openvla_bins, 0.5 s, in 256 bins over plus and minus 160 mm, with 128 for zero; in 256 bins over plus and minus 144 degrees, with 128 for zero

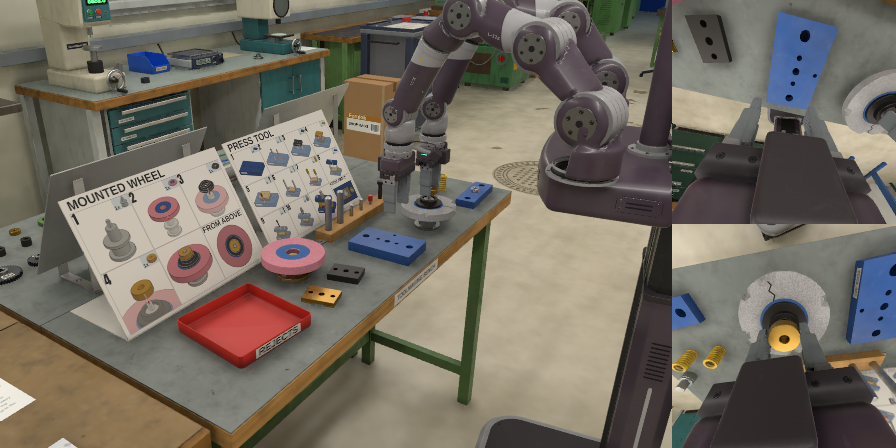R 253 -98 1654, 0 91 41, -54 35 -77, 43. L 146 -51 1478, 0 91 41, 51 -35 78, 62. Base. Camera 711, 0 -91 -42

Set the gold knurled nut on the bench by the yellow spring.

133 106 130 128 140 133 90 128 128 128 128 128 128 168 128 128 128
